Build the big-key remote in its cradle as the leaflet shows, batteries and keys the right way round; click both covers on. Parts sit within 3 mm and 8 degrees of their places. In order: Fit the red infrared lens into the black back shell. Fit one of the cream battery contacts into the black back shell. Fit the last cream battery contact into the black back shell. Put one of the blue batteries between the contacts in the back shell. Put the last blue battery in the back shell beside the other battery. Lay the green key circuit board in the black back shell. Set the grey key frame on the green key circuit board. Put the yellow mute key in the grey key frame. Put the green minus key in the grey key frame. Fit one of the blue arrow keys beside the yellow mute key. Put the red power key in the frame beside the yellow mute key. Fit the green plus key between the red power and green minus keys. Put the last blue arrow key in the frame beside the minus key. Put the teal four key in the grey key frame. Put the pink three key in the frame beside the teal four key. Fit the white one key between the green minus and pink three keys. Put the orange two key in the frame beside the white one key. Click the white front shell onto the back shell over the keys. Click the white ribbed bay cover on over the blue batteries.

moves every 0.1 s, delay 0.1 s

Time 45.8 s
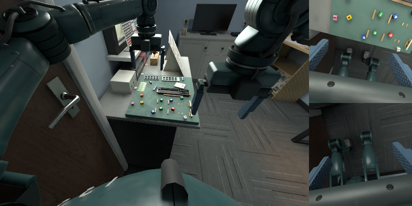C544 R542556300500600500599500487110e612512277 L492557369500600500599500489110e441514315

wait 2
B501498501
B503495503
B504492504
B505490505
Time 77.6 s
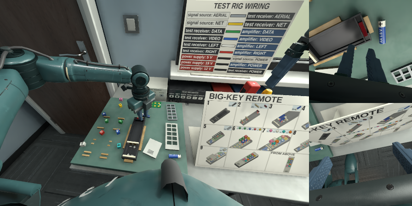C544 R588540307500600500599500487110e628515252 L487604339499600499564501577023e419532315

L506511519501482500500
L503506509501492500500
L501502503500497500500
hold
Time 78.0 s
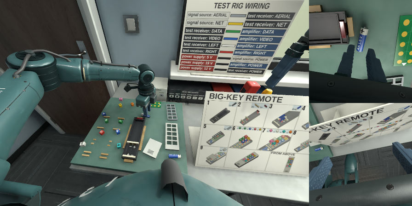C544 R588540307500600500599500487110e628515252 L490608348499600500538501592023e426534317

hold
L500507500
L500514499
L500516499
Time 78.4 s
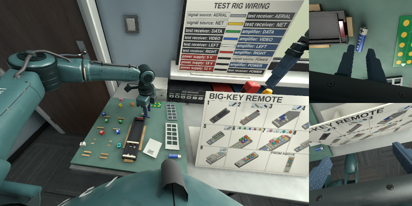C544 R588540308500600500599500487110e628515252 L491609348499600499538501593023e426534317

L500513500
L500509500
L500505500
L500502500
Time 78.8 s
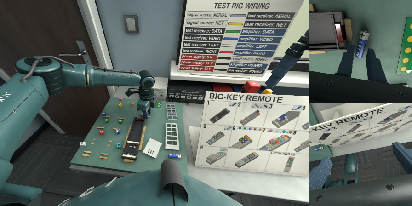C544 R588540308500600500599500487110e628515252 L491615348499600499538501592023e427538317

L500501500500500500487
hold
hold
hold
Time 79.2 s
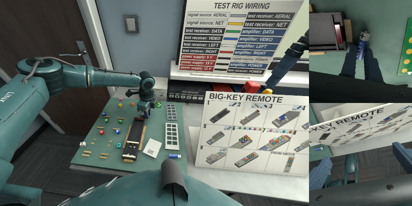C544 R588540308500600500599500487110e628515252 L491615348499600499538501592014e427538317

L500498500
L500492500500500500496
L500486500500500500504
L500485500
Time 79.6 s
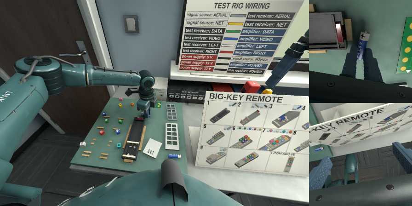C544 R588540307500600500599500487110e628515252 L491613348499600499538501592013e427537317

L500487497500502500500
L496486486500510500500e491487497
L492484472500521500500
L488485457500532500500
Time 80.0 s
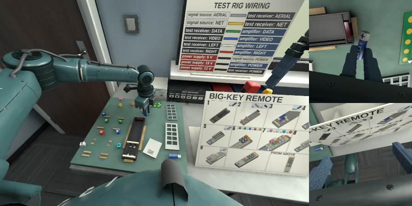C544 R588540307500600500599500487110e628515252 L489606342499600500553500585013e422531315

L486490448499539500500
L485495445499541500500
L485500445499542500500e478495490
L485505444499542500500
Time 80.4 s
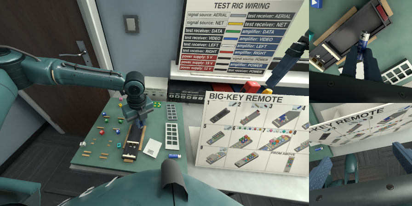C544 R588540308500600500599500487110e628515252 L484603322500600500588500547013e413530312

L486510445499541500500
L489512457499532500500
L492512471499521500500
L496508486499511500500
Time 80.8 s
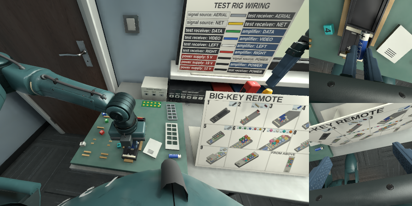C544 R588540308500600500599500487110e628515252 L478607301500600500600500495013e407530309

L499504495500504500500
hold
hold
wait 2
L501502501500501500500
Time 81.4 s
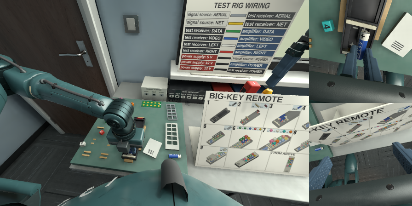C544 R588540307500600500599500487110e628515252 L478608298500600500599500488013e407532309

L501503501
L500504501
L500504500
L500504500
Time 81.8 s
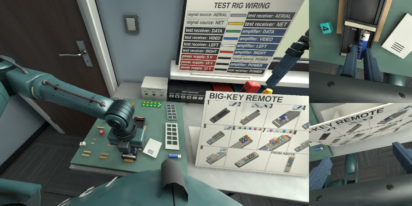C544 R588540308500600500599500487110e628515252 L478610299500600500599500487013e407533309

L500504500
L500504500
L500503500
hold
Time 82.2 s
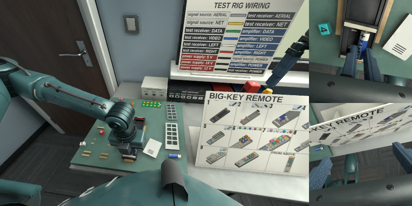C544 R588540308500600500599500487110e628515252 L478612299500600500599500487013e407534310

hold
hold
L500500500500500500510
L500500500500500500507
hold
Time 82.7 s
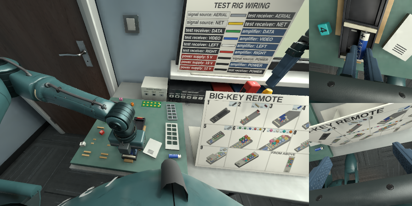C544 R588540307500600500599500487110e628515252 L478612299500600500599500487017e407534310

hold
L500496500
L500489500
L506484500500506500503e506486502
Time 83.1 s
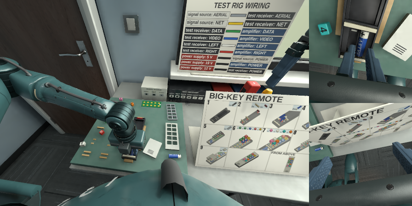C544 R588540307500600500599500487110e628515252 L478611299500600500599500487020e407534309

L517484499500517500500
L529487498500529501500
L539490498500539500500
L544494498500544500500
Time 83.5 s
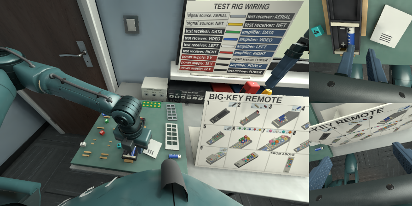C544 R588540307500600500599500487110e628516252 L485605298499600500593501463023e415529313

L545498497500547500500
L545502497500547500500e549501508
L546506497500546499500e548505505
L539509498500540499500e541508502
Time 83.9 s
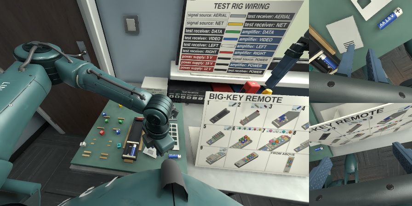C544 R588540307500600500599500487110e628515252 L504604297499600500548501412023e436529318

L528511498500529499500
L516509499500518499500
L507504500500508500500
hold
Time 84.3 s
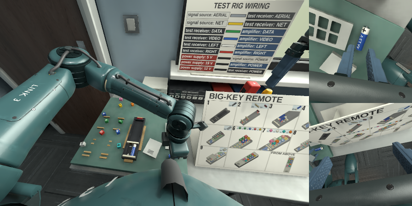C544 R588540308500600500599500487110e628515252 L517608296499600500504500400023e449532319

L501501500
hold
L500500500
hold
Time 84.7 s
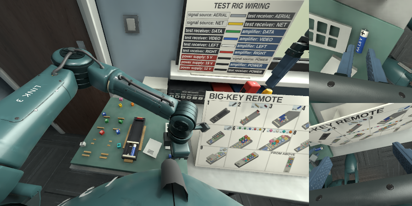C544 R588540307500600500599500487110e628515252 L518608297499600500502500400023e450533319

L502500500500502500500
L506502500500505500500
L507505499500505500500
L503509500
L500512500
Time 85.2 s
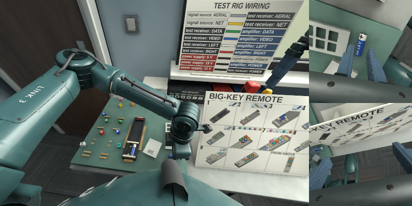C544 R588540307500600500599500487110e628515252 L520609296499600500497500400023e452533318

L500513500
L500511500
L500507500
hold
